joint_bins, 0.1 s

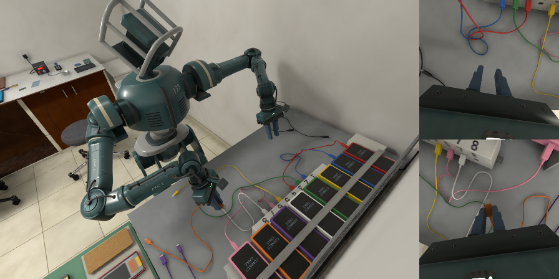R joints 67 28 -67 105 62 -90 34, 483 -50 114, 27 20 -94, 58 -81 0, 15. L joints 53 91 -57 130 76 -70 35, 380 357 121, 34 -4 -94, -12 -99 0, 27. Torso joints 377. Base. Camera 819 -256 766, -63 40 -66, 60 79 -10

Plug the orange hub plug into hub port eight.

131 113 126 114 119 121 152 0 128 128 128 128 128 128 128 62 128 128 128 128
